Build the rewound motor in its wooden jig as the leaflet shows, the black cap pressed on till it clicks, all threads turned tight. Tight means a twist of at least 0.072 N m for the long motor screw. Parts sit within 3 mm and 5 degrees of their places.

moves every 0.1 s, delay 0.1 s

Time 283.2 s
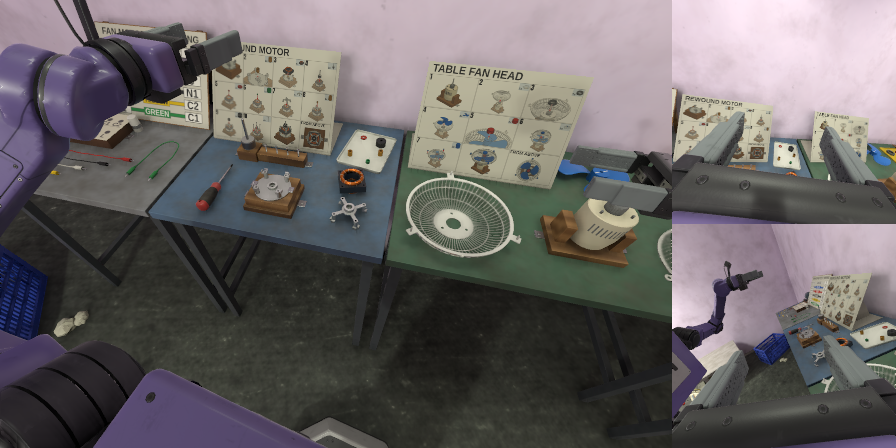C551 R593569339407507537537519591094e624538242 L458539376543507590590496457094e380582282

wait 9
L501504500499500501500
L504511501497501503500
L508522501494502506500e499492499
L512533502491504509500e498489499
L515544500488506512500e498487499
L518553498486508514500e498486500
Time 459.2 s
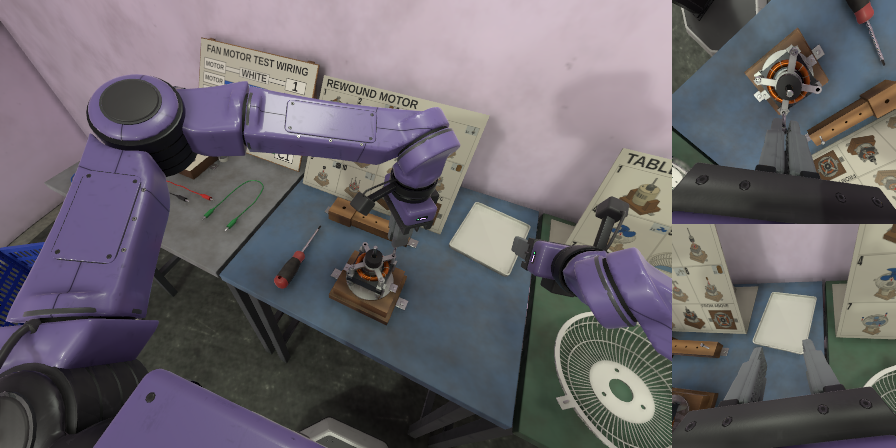C551 R593610333518567572597500476046e635576227 L533613338500600500472500596008e450547330

L500507500
L500507499
L500507499
L500507500
L499508500
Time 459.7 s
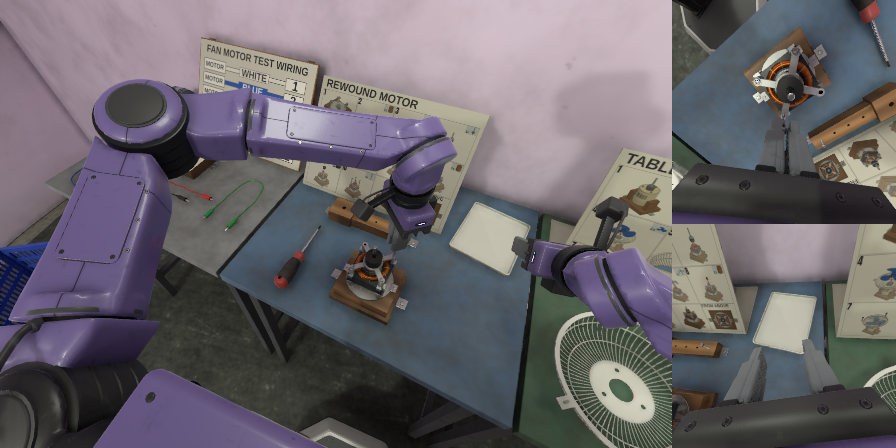C551 R593610333518567572597500476046e636576227 L533616338500600500472500596008e450549331

L499508500
L500508500
L500507500
L500507500
L500507500
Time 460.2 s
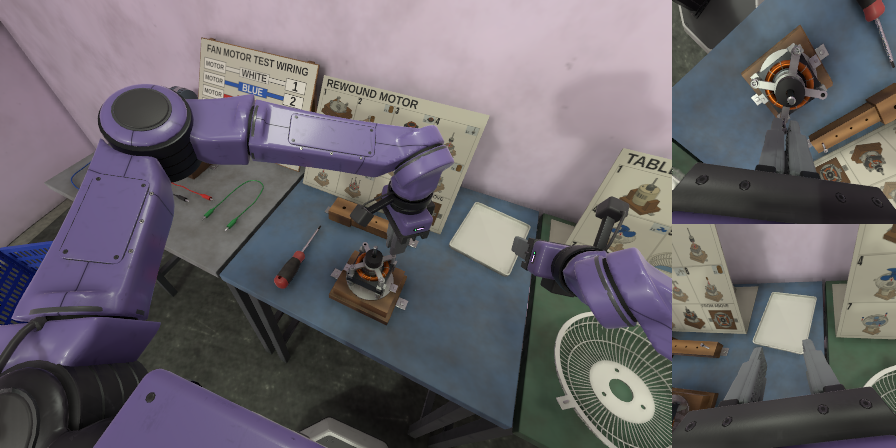C551 R593610333518567572597500476046e636576227 L533620338500600500472500596008e450550331

L500507500
L500507500
L500507500
L500508500
L500508500
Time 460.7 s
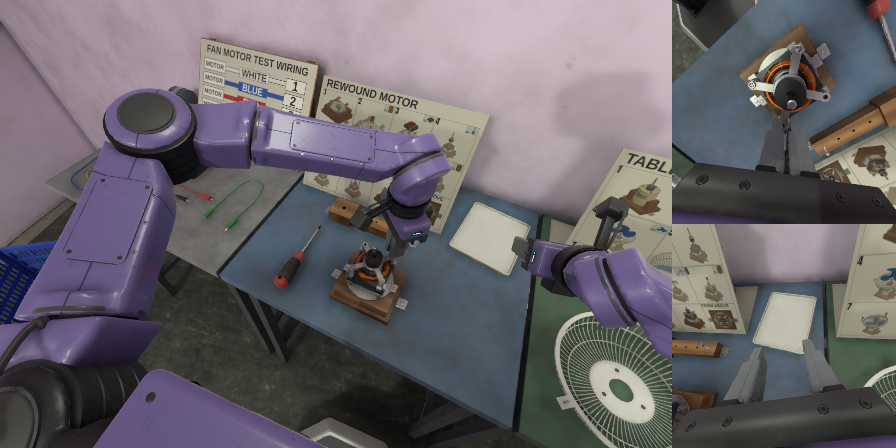C551 R593610333518567572597500476046e636576227 L533623338500600500472500596008e451552331

L500508500
L500506500
hold
L500502500
hold
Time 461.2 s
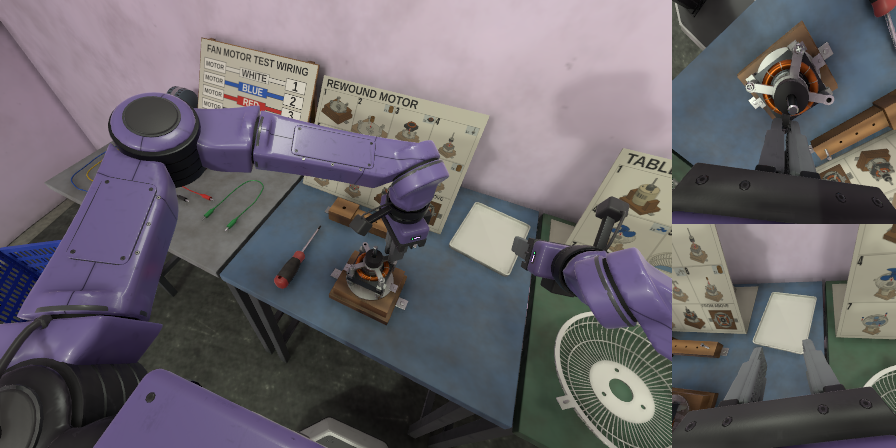C551 R593610333518567572597500476046e636576227 L533625338500600500472500596008e451553332

hold
L500500500500524500500
L500501500500549500500
L500501500500569500500
L500501500500575500500
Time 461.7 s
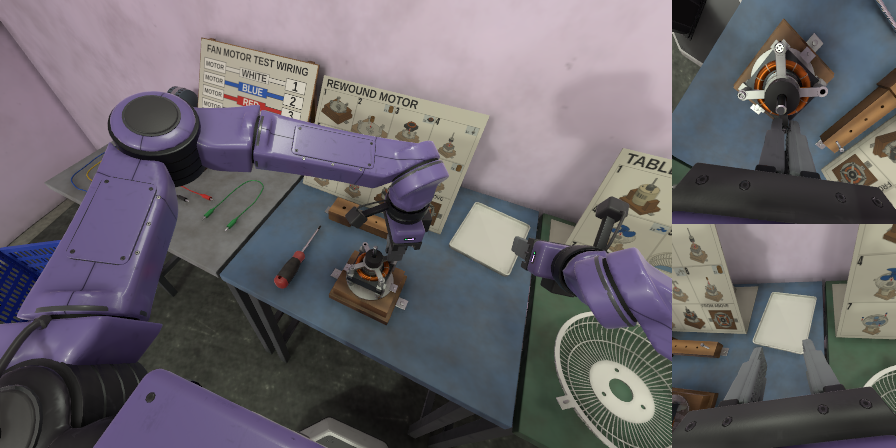C551 R593610333518567572597500476046e636576227 L533625338500600500503500600008e451553332

L500501500500577500500
L500501500500577500500
L500501500500577500500
L500501500500577499500
L500501500500577499500
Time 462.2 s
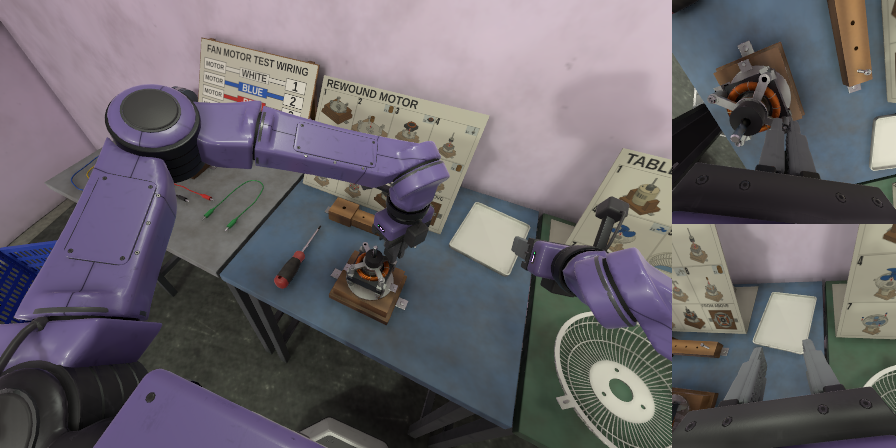C551 R593610333518567572597500476046e636576227 L533625338500600500590500543008e452550331

L500501500500577499500
L500501500500577500500
L500501500500577500500
L500501500500577500500
L500501500500577500500
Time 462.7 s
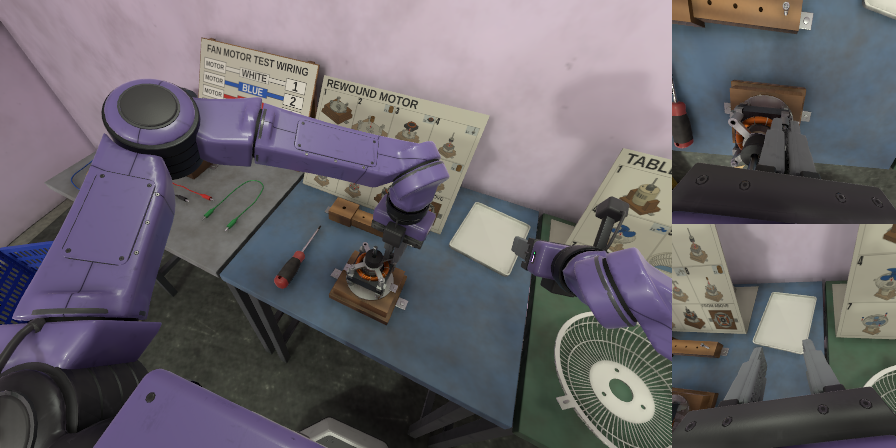C551 R593610333518567572597500476046e636576227 L533625338500600500579500439008e453549330

L500501500500577500500
L500501500500578499500
L500501500500578500500
L500501500500577500500
L500501500500577500500
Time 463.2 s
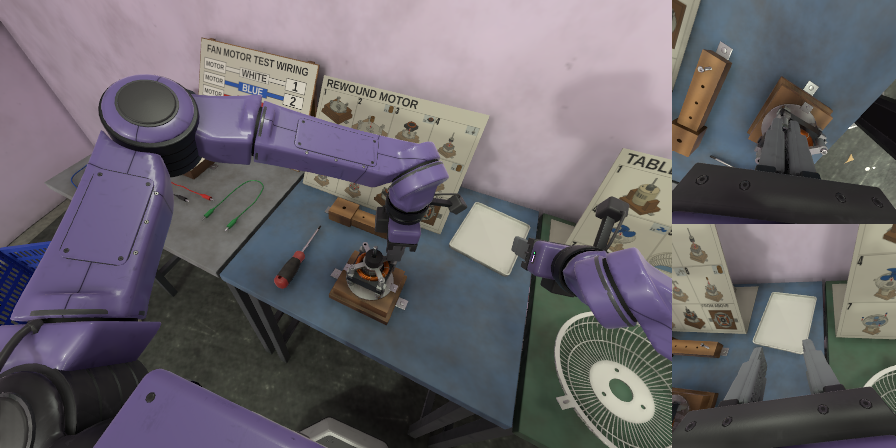C551 R593610333518567572597500476046e636576227 L533625338500600500480500402008e453547330

L500501500500577500500
L500501500500577500500
L500501500500577500500
L500501500500577500500
L500501500500577500500
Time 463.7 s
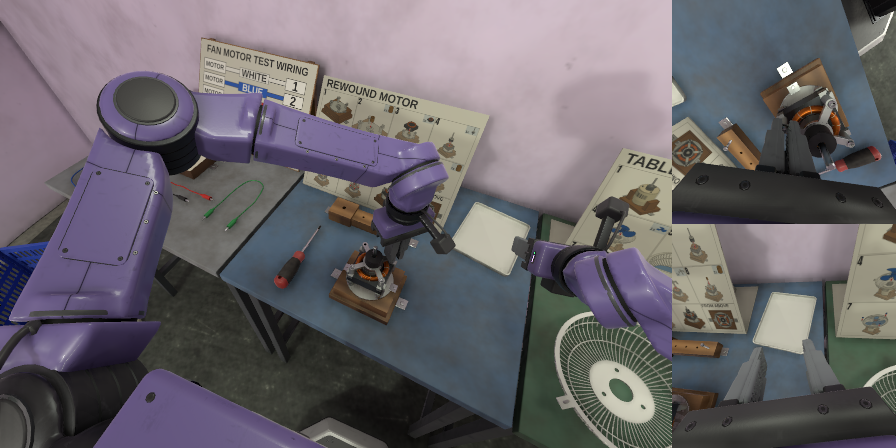C551 R593610333518567572597500476046e636576227 L533626338500600500403500474008e453546330

L500501500500578500500
L500501500500573500500
L500501500500553500500
L500501500500529500510
L500501500500510500509
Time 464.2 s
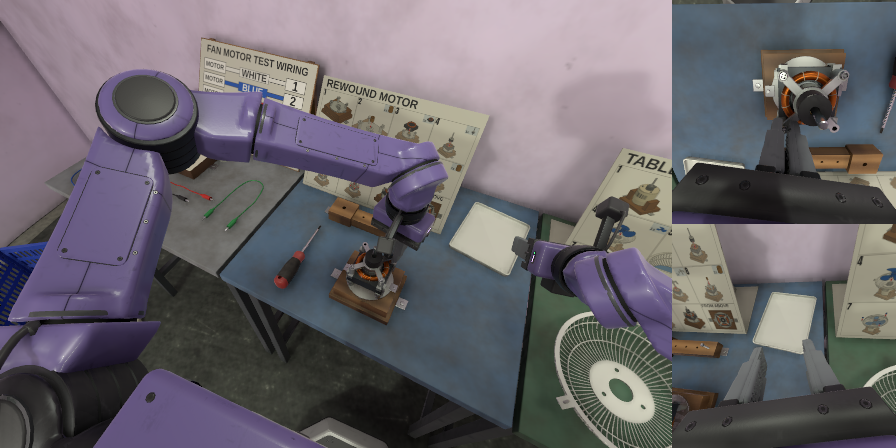C551 R593610333518567572597500476046e636576227 L533626338500600500424500566008e453546329

hold
hold
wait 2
L500500500500475500500
L500500500500451501500
L500500500500431501500
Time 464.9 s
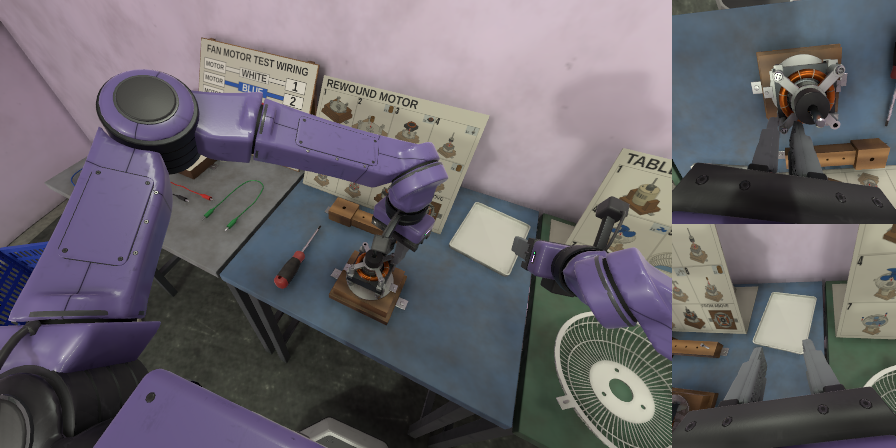C551 R593610333518567572597500476046e636576227 L533626338500600500424500566017e453546329

L500500500500425500500
L500500500500423500500
L499499500500422500500
L499499500500423500500
L500499500500423500500
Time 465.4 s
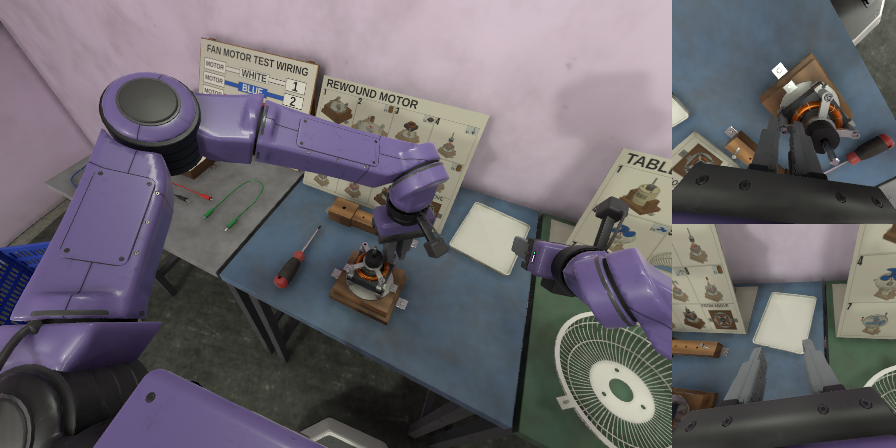C551 R593610333518567572597500476046e636576227 L533626338500600500405500468017e453547330

L500500500500423500500
L500500500500423500500
L500500500500423500500
L500500500501423500500
L500500500501423500500
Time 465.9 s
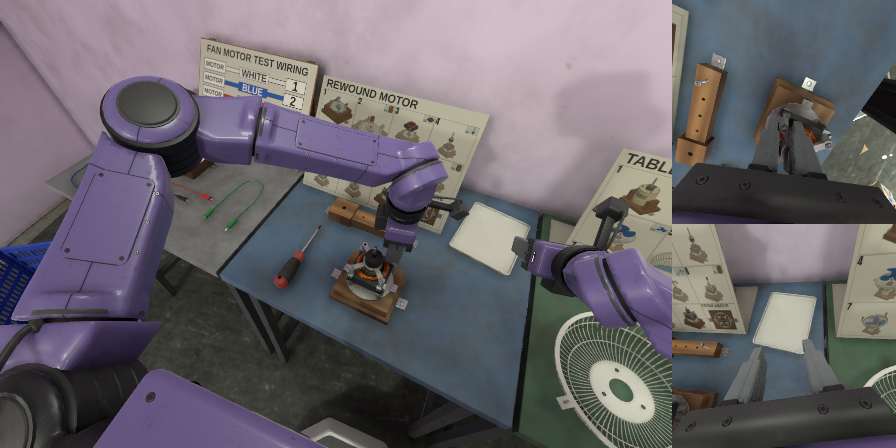C551 R593610333518567572597500476046e636576227 L533626338500600499486499401017e453548330

L500500500500423500500
L500500499500423500500
L500500500500423500500
L500500500500423500500
L500500500500423500500
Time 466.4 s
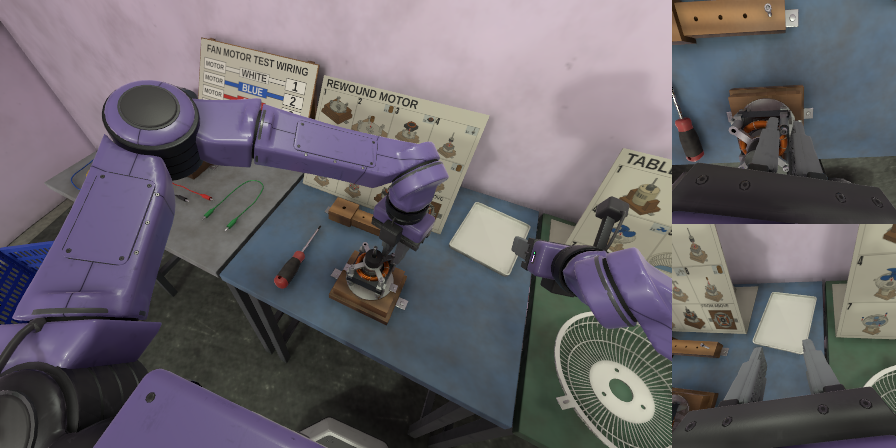C551 R593610333518567572597500476046e636576227 L533626338500600500582500443017e452549331

L499500500500422500500
L499500500500422501500
L500499500500423501500e500501500
L500499500500423500500
L500499499500423500500
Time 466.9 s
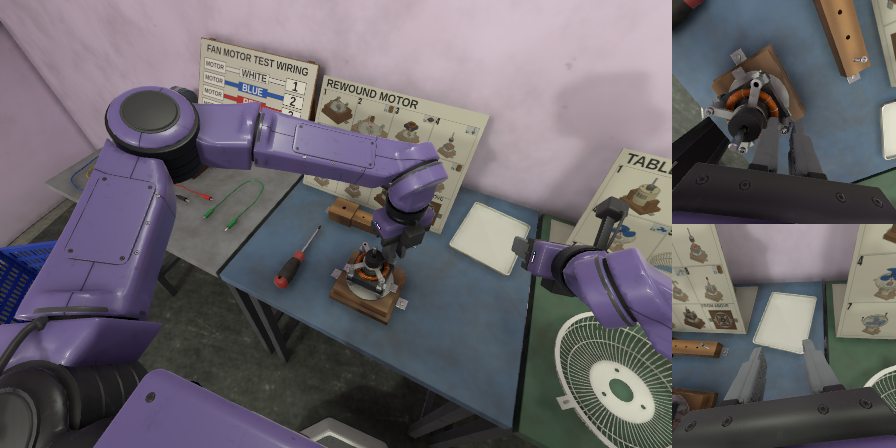C551 R593610333518567572597500476046e636576227 L533626338500600500587500549017e452551331

L500500500500423500500
L500500500500423500500
L500500500500427500483
L500500500500447500500
hold
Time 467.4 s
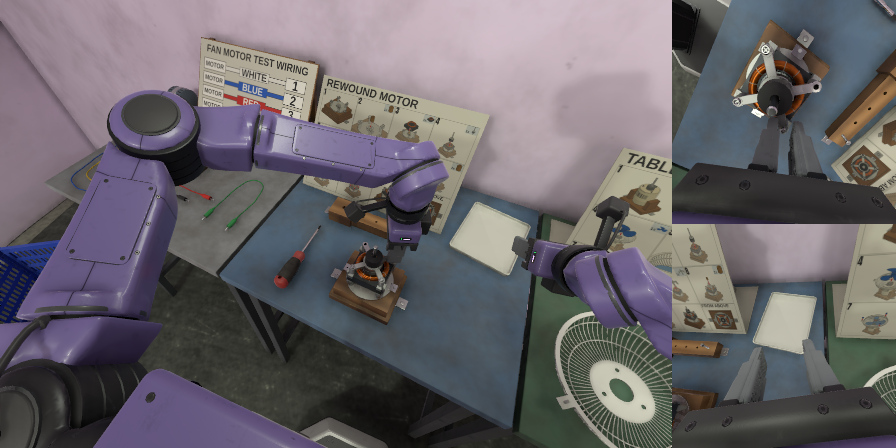C551 R593610333518567572597500476046e636576227 L533625338500600500496500600010e451553332

hold
L500500500500502500500
L500500500500524500500
L500500500500549500500
L500500500500567500500
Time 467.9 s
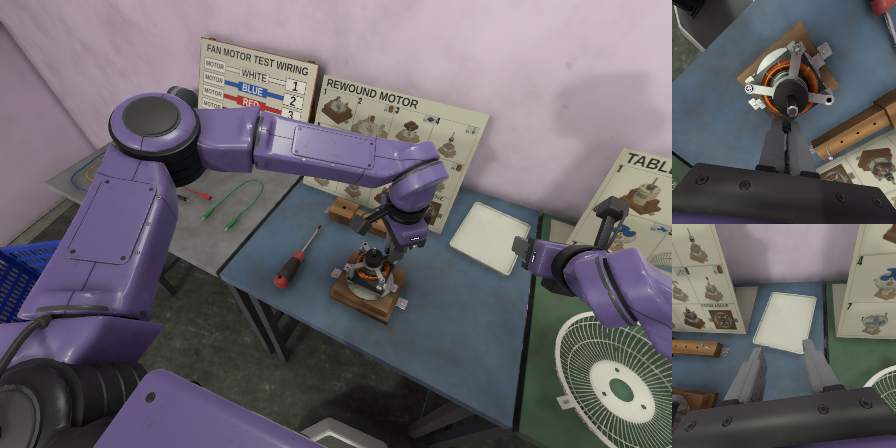C551 R593610333518567572597500476046e636576227 L533625338500600500477500597008e451553332

L500500500500575500500
L500500500500576500500
L500500500500577500500
L500500500500577500500
L500500500500577500500
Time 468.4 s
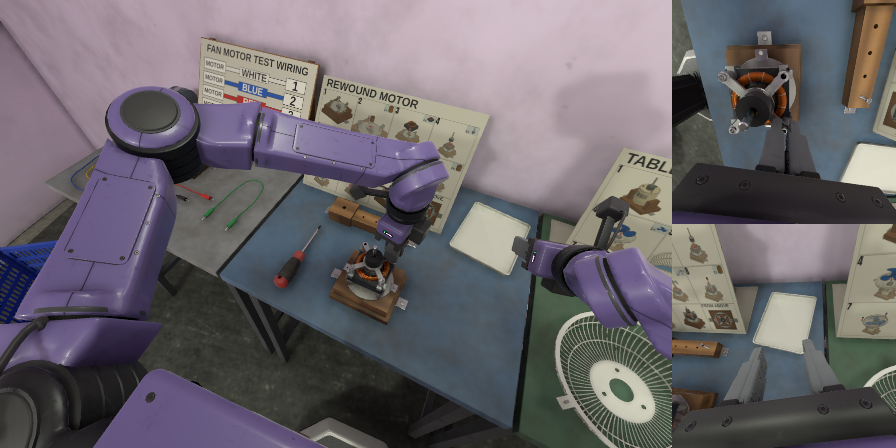C551 R593610333518567572597500476046e636576227 L533625338500600500571500570008e452551331

L500500500500577500500
L500500500500577500500
L500500500500577500500
L500500500500577500500
L500500500500577500500
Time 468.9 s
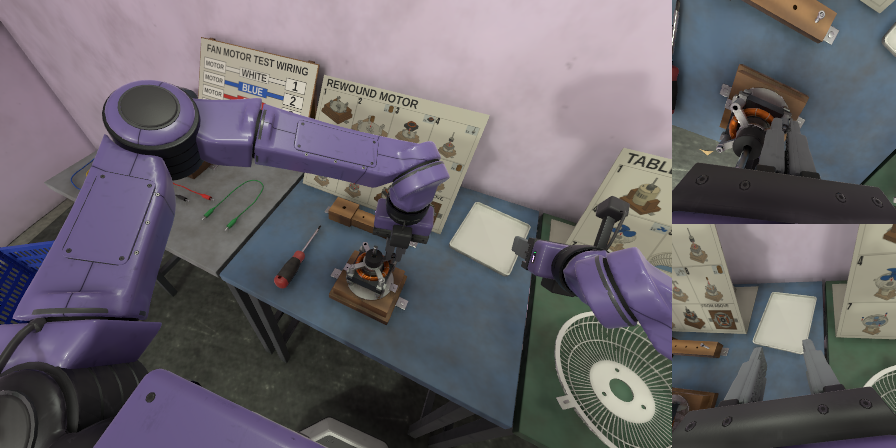C551 R593610333518567572597500476046e636576227 L533625338500600500595500468008e452549330

L500500500500577500500
L500500500500578500500
L500500500499578500500
L500500500499577500500
L500500500499577500500
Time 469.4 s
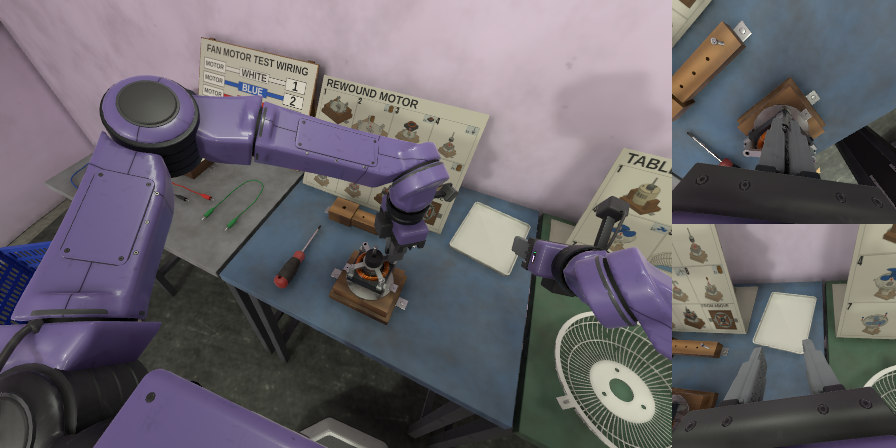C551 R593610333518567572597500476046e636576227 L533625338500600500513500401008e453547330

L500500500500577499500
L500500500500577499500
L500500500500577500500
L500500500500577500500
L500500500500577500500
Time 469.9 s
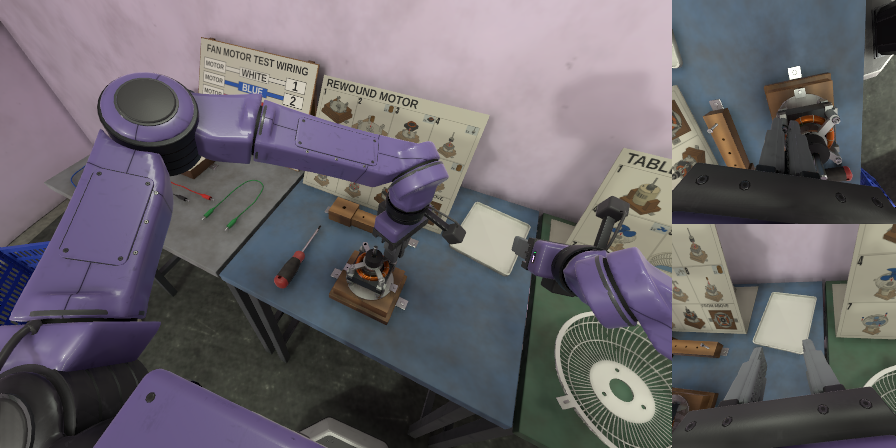C551 R593610333518567572597500476046e636576227 L533625338500600500417500444008e453547330

L500500500500577500500
L500500500500577500500
L500500500500573500500
L500500500500553500500
L500500500500529500510
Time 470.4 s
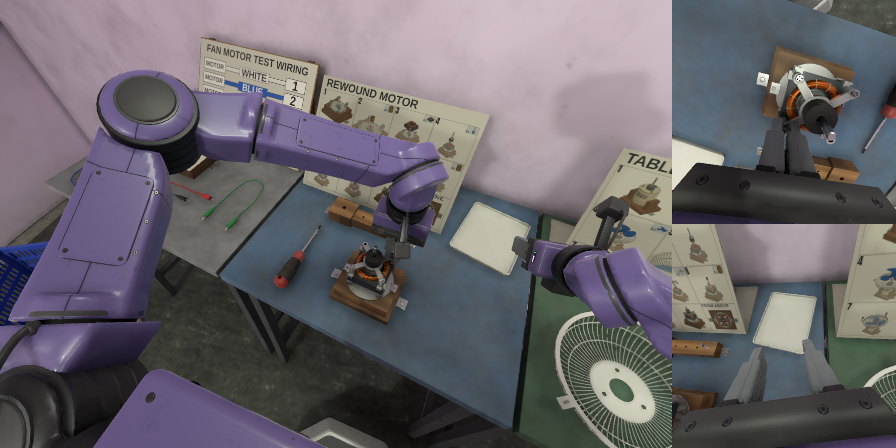C551 R593610333518567572597500476046e636576227 L533626338500600500412500548008e453546329

L500500500500510500509
hold
hold
hold
hold
L500500500500475500500
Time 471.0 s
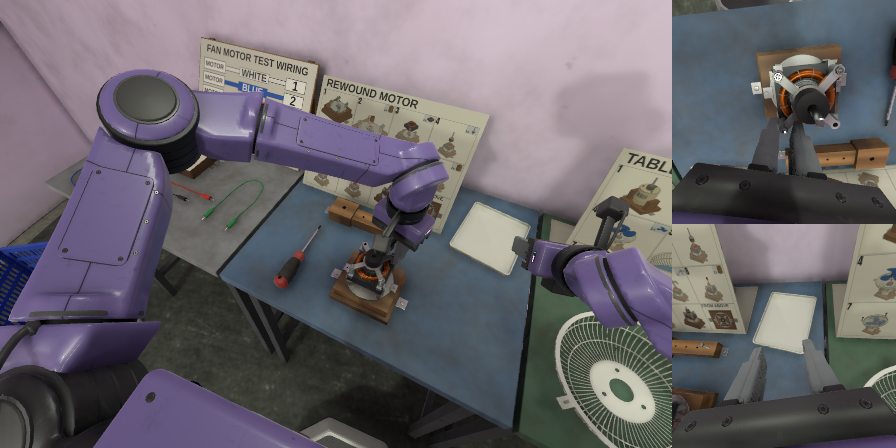C551 R593610333518567572597500476046e636576227 L533626338500600500427500569017e453546329

L500500500500451500500
L500500500500431500500
L500500500500425500500
L500500500500423500500
L500500500500423500500
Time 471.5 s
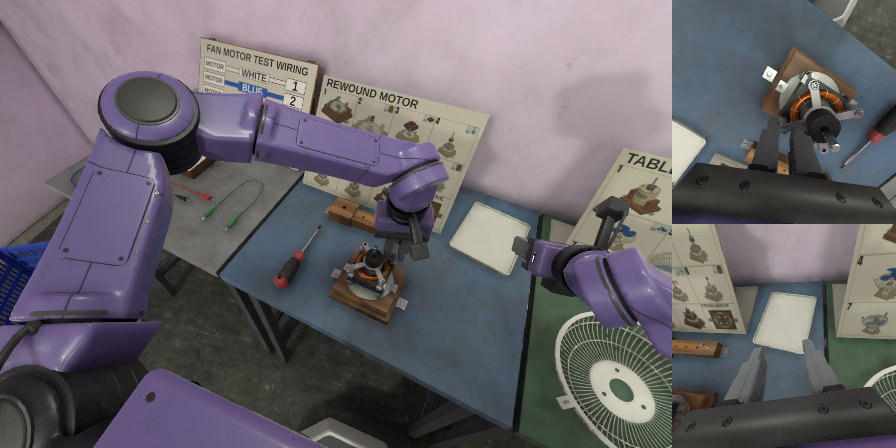C551 R593610333518567572597500476046e636576227 L533626338500600500400500501017e453546329

L500500500500423500500
L500500500500423500500
L500500500500423500500
L499500500500423500500
L499500500500423500500
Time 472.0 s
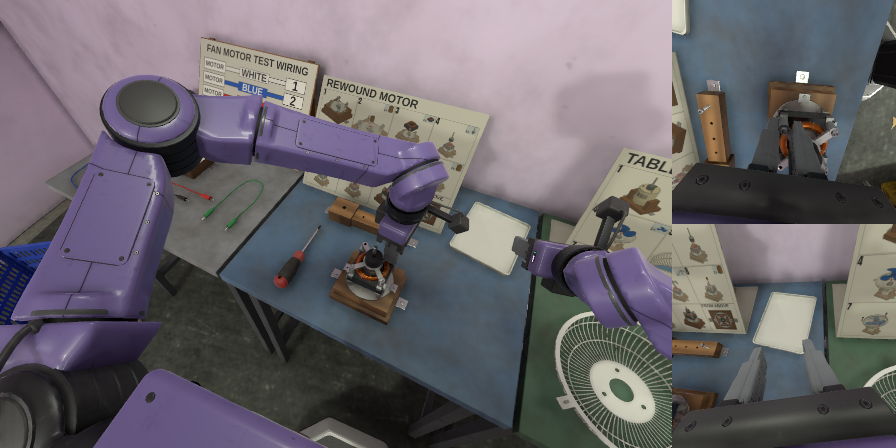C551 R593610333518567572597500476046e636576227 L533626338500600500455500411017e453547330

L500500500500423500500
L500500500500423500500
L500500500500422501500
L500500500500422501500e501499500
L500500500500423501500
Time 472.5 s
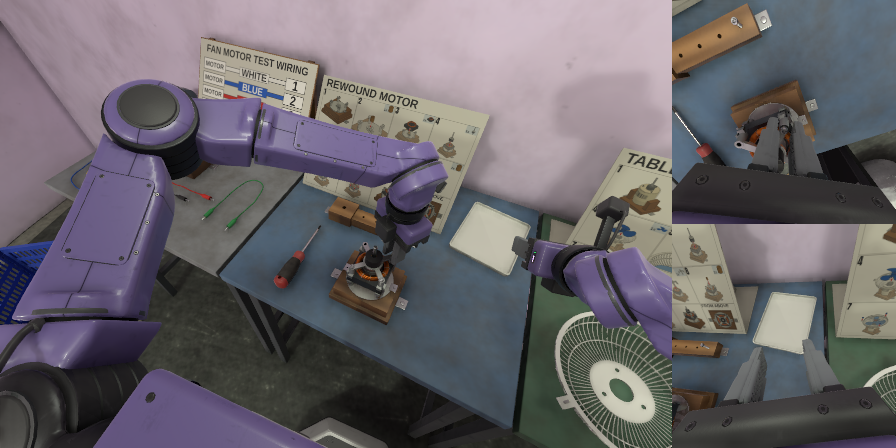C551 R593610333518567572597500476046e636576227 L533626338500600499560500420017e452549330

L500500500501423500500
L500500500501423500500
L500500500500423500500
L500500500500423500500
L500500500500423500500
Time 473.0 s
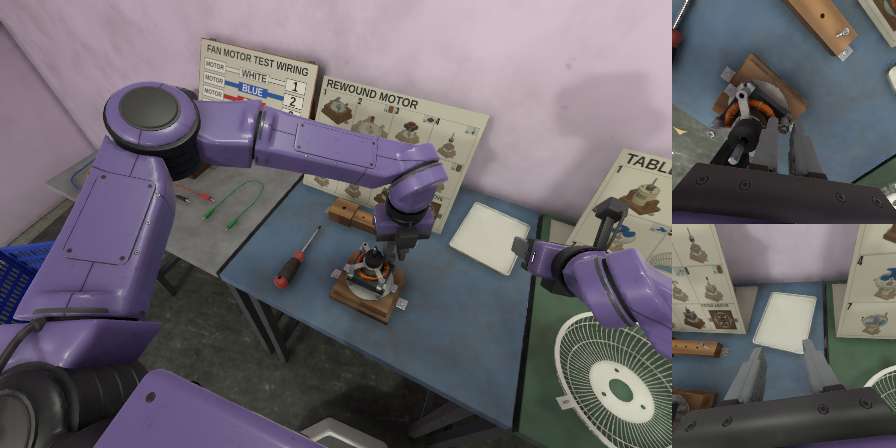C551 R593610333518567572597500476046e636576227 L533626338500600500598500518017e452550331

L500500500500423500500
L499500500500423500500
L499500500500423500500
L500500499500423500500
L500500499500427500483
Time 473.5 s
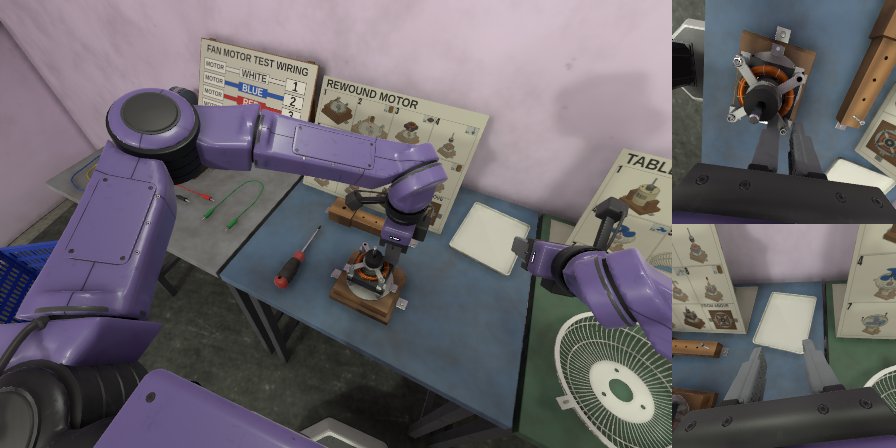C551 R593610333518567572597500476046e636576227 L533626338500600500528500596017e451552331

L500500500500447500500
hold
L500499500499490500500
L500499500499502500500
L500500500500524500500
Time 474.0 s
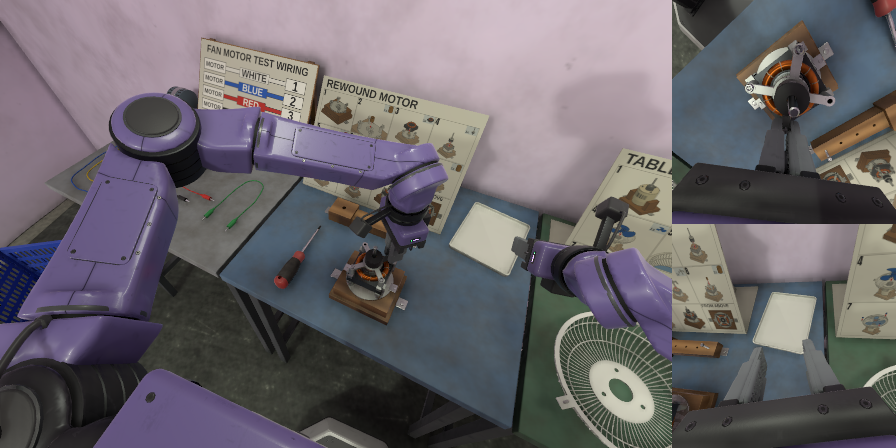C551 R593610333518567572597500476046e636576227 L533626338500600500471500596008e451553332

L500500500500549500500
L500500500500567500500
L500500500500575500500
L500500500500576500500
L500500500500577500500
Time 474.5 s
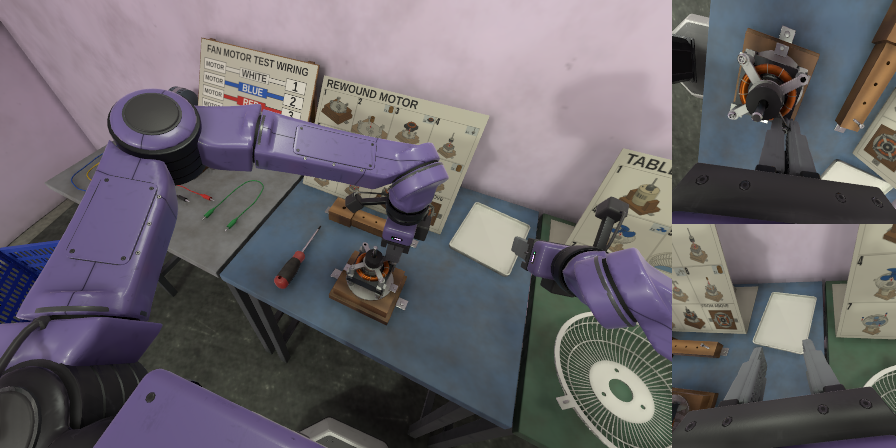C551 R593610333518567572597500476046e636576227 L533626338500600500545500590008e452552331

L500500500500577500500
L500500500500577499500
L500500500500577499500
L500500500500577499500
L500500500500577500500
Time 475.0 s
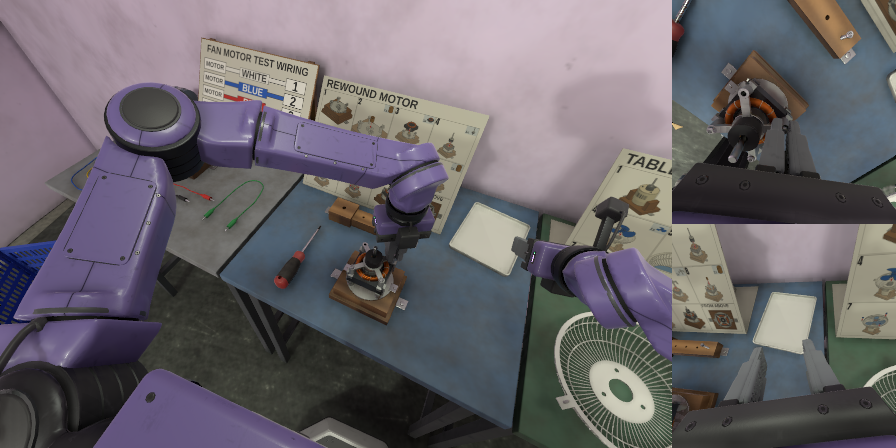C551 R593610333518567572597500476046e636576227 L533626338500600500600500500008e452550331

L500500500500577500500
L500500500500577500500
L500500500500578500500
L500500500500578500500
L500500500500577500500
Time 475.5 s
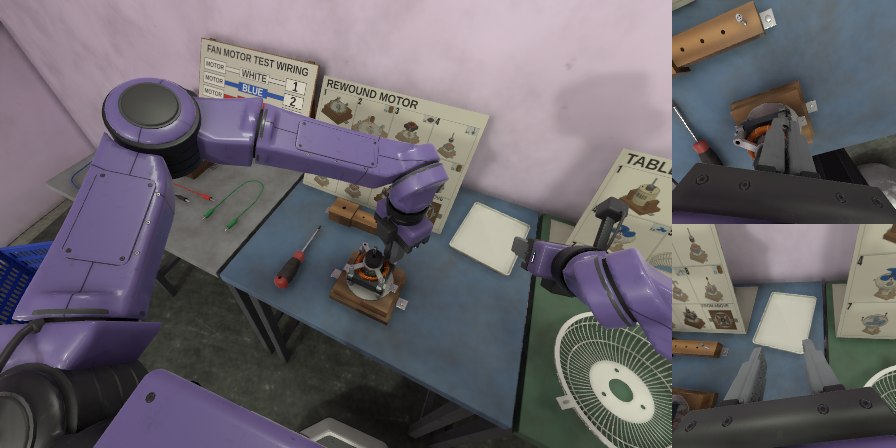C551 R593610333518567572597500476046e636576227 L533626338500600500545500411008e453548330

L500500500500577500500
L500500500500577500500
L500500500500577500500
L500500500499577500500
L500500500499577500500
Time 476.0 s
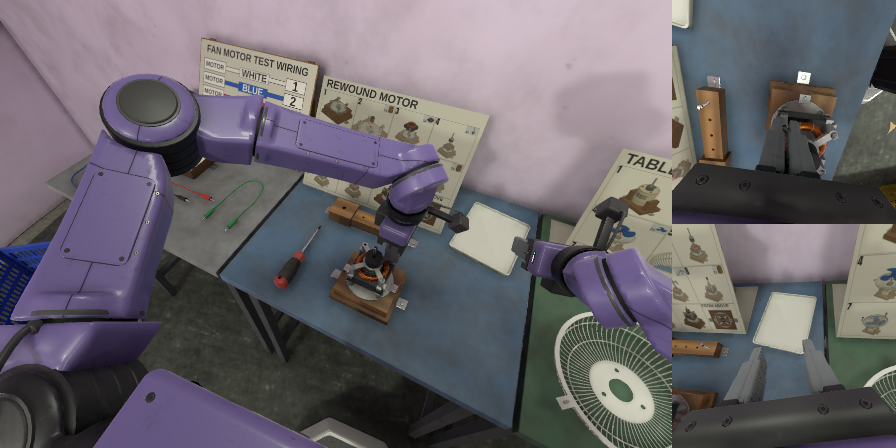C551 R593610333518567572597500476046e636576227 L533626338500600500440500420008e453547330

L500500500500578500500
L500500500500578500500
L500500500500577500500
L500500500500577500500
L500500500500573500500
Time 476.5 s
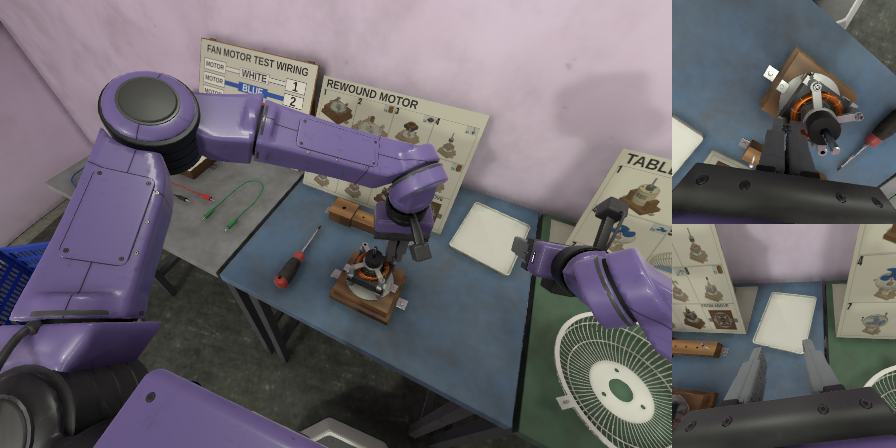C551 R593610333518567572597500476046e636576227 L533626338500600500402500518008e453546329

L500500500500553500500
L500500500500529500510
L500500500500510500509
hold
hold
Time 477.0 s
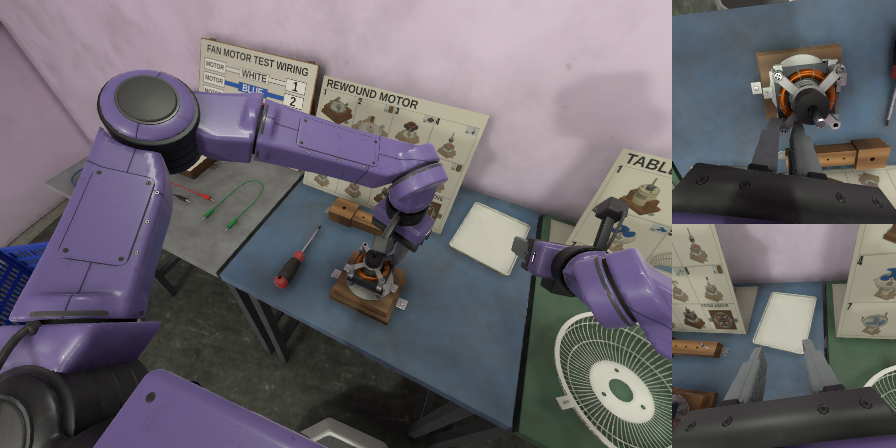C551 R593610333518567572597500476046e636576227 L533626338500600500428500569017e453546329

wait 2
L500500500500475500500
L500500500500451500500
L500500500500430500500
L500500500500425500500
L500500500500423500500
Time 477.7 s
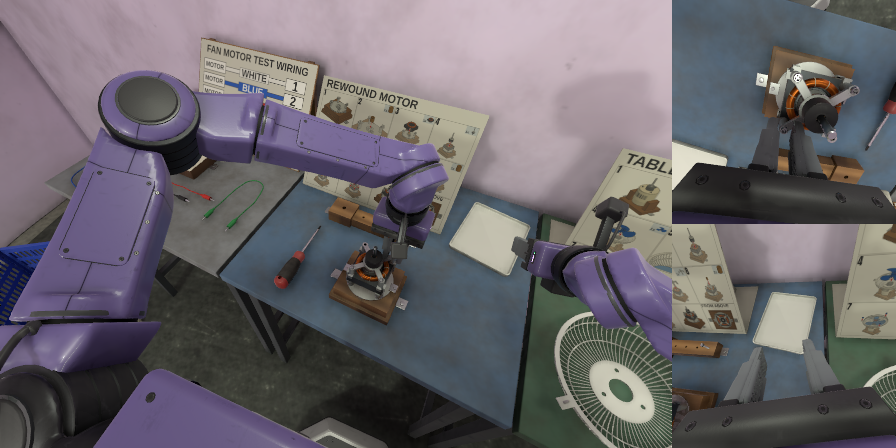C551 R593610333518567572597500476046e636576227 L533626338500600500406500533017e453546329

L499500500500423500500
L499500500500423500500
L500500500500423500500
L500500500500423500500
L500500500500423500500
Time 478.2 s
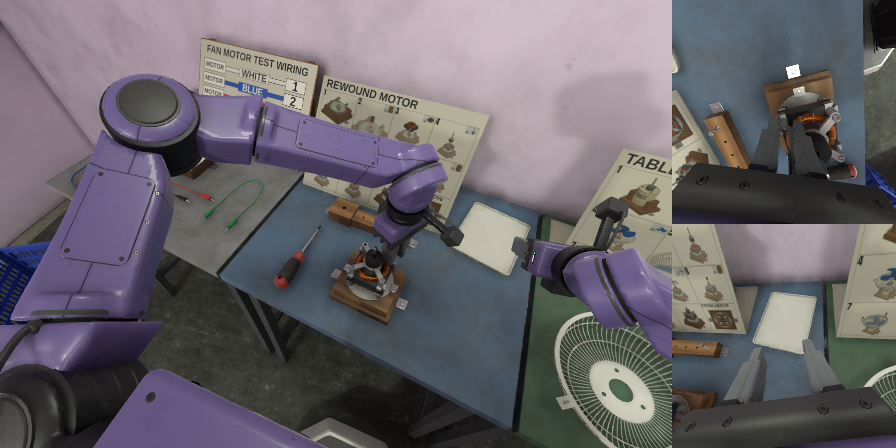C551 R593610333518567572597500476046e636576227 L533626338500600500428500431017e453547330

L500500500500423500500
L500500500500423500500
L500500500500423500500
L500500500500422500500
L500499500500422500500
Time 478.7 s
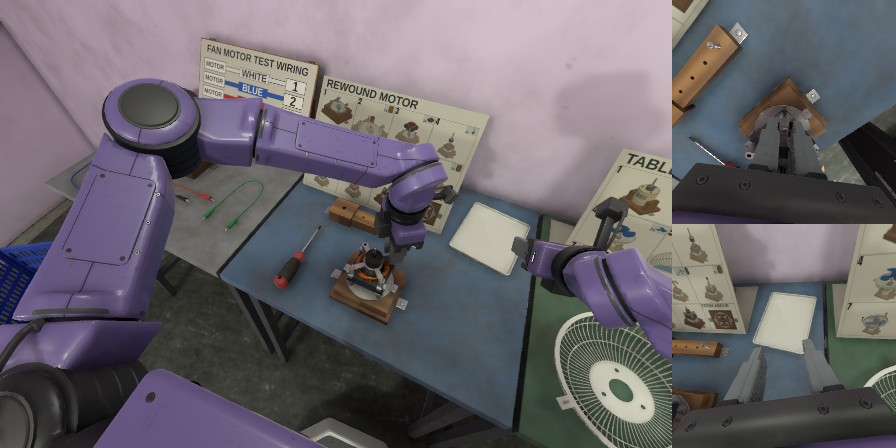C551 R593610333518567572597500476046e636576227 L533626338500600500530500405017e453549330

L500499500500423500500
L500500499500423501500e500500500
L500500499500423501500
L500500500500423501500
L500500500501423500500
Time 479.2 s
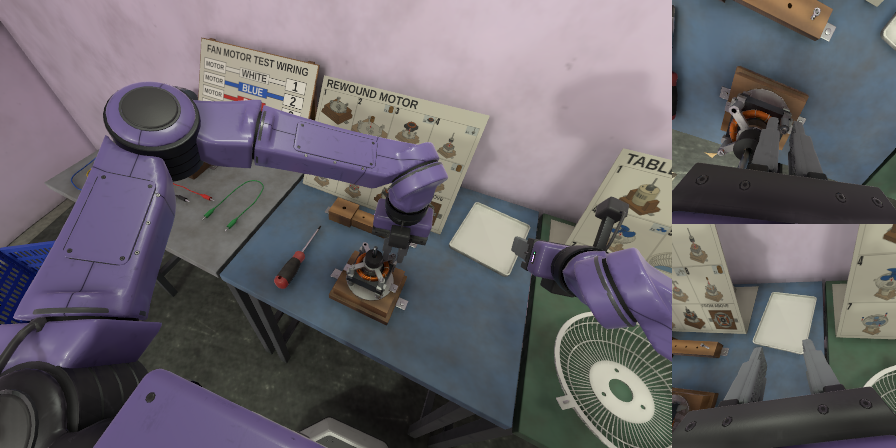C551 R593610333518567572597500476046e636576227 L533626338500600499599500485017e452550331

L500500500500423500500
L499500500500423500500
L499499500500423500500
L500500500500423501500
L500500499500423500500
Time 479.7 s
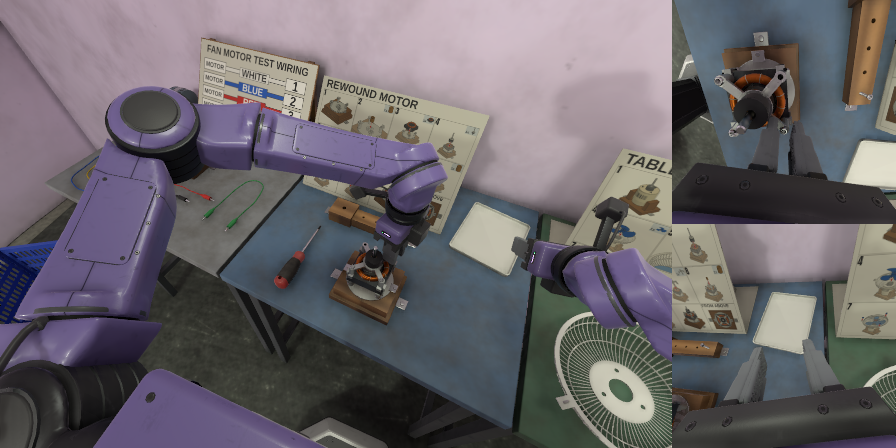C551 R593610333518567572597500476046e636576227 L533626338500600500558500581017e452551331

L500500500500427500483
L500500500500447500500
hold
L500500500500490500500
L500500500500502500500
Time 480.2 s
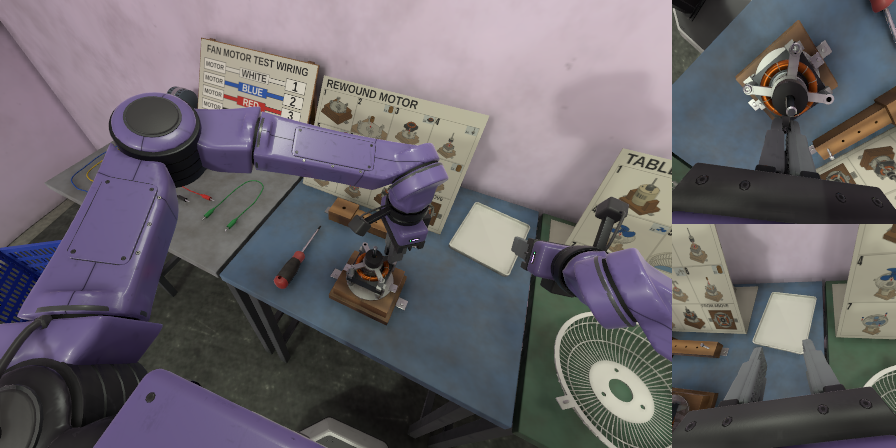C551 R593610333518567572597500476046e636576227 L533626338500600500473500596008e451553332

L500500500500524500500
L500500500500549500500
L500500500500567500500
L500500500500575500500
L500500500500576500500
